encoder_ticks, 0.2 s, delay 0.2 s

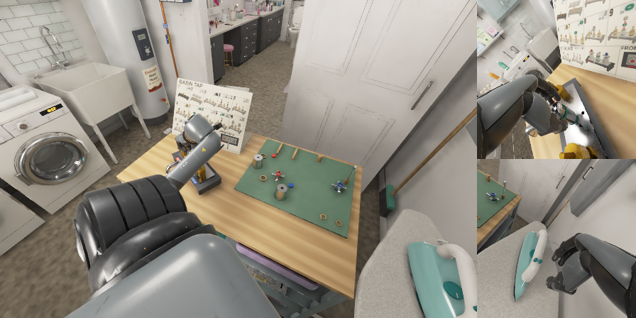R joints 12 46 -12 130 37 -86 30, 526 -238 1109, 0 0 -100, 98 18 0, 34, tips 17 21 123, 26 72 125, 6 72 125, -15 72 121. L joints -22 32 27 112 1 -96 78, 284 650 1004, -1 3 -100, 16 -99 -3, 40, tips 17 -18 124, 26 -75 125, 6 -75 125, -13 -40 66. Torso joints 789. Base. Head 54 45. Camera 97 65 1546, 42 57 -71, 81 -59 0
2185,2573,1909,3530,2464,1064,2387,34,17,21,123,26,72,125,6,72,125,-15,72,121,1802,2417,2355,3318,2055,957,2930,40,17,-18,124,26,-75,125,6,-75,125,-13,-40,66,789,0,0,2048,2660,2561

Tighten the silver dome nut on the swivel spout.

2185,2573,1909,3530,2465,1065,2387,35,17,21,124,26,73,125,6,72,124,-15,72,121,1802,2417,2355,3318,2055,956,2930,27,17,-26,124,26,-68,125,6,-68,125,-13,-40,66,789,0,0,2048,2661,2561
